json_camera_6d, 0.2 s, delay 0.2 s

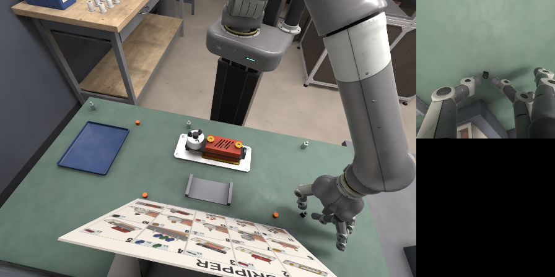R 310 217 604, -9 59 80, 72 59 -35, 19, tips 0 -22 176, 30 107 170, 0 20 178, -30 107 170. Base. Camera 641, 9 -59 -80
{"arm": {"position": [0.310, 0.217, 0.604], "rotation": [0.686, -0.547, 0.480, 0.721, 0.595, -0.355], "gripper": 0.019, "thumb": [0.000, -0.022, 0.176], "index": [0.030, 0.107, 0.170], "middle": [0.000, 0.020, 0.178], "ring": [-0.030, 0.107, 0.170]}, "base": [0.000, 0.000, 0.000]}

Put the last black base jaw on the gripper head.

{"arm": {"position": [0.310, 0.213, 0.598], "rotation": [0.101, -0.794, 0.599, 0.991, 0.134, 0.011], "gripper": 0.021, "thumb": [0.000, -0.023, 0.175], "index": [0.030, 0.124, 0.157], "middle": [0.000, 0.021, 0.178], "ring": [-0.030, 0.124, 0.158]}, "base": [0.000, 0.000, 0.000]}
